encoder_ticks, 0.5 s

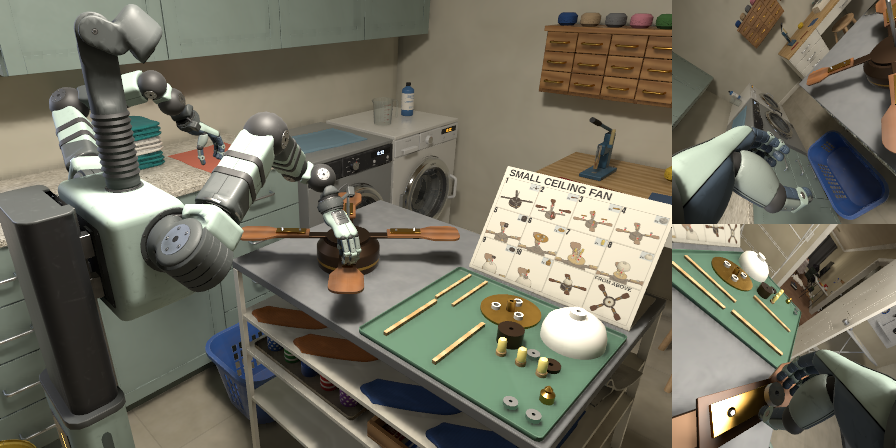R joints 127 -18 24 78 70 -53 78, 499 -147 121, 1 0 -100, -22 -97 0, 35, tips 13 15 104, 18 64 105, 3 63 105, -10 61 102. L joints 170 62 44 123 79 -9 -28, 426 331 282, 0 0 -100, -99 -17 0, 48, tips 13 -9 104, 17 -70 106, 4 -70 105, -10 -71 103. Torso joints 727. Base. Camera -271 -927 712, 62 66 -42, 73 -69 -1
3491,1839,2324,2937,2847,1451,2930,35,13,15,104,18,64,105,3,63,105,-10,61,102,3983,2751,2545,3450,2943,1949,1730,48,13,-9,104,17,-70,106,4,-70,105,-10,-71,103,727,0,0,2048

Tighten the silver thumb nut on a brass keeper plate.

3609,1914,2392,3204,2694,1760,2799,44,13,11,104,18,68,105,4,68,105,-10,67,102,3983,2751,2545,3451,2943,1949,1731,48,13,-9,104,18,-70,105,3,-70,106,-10,-71,103,727,0,0,2048
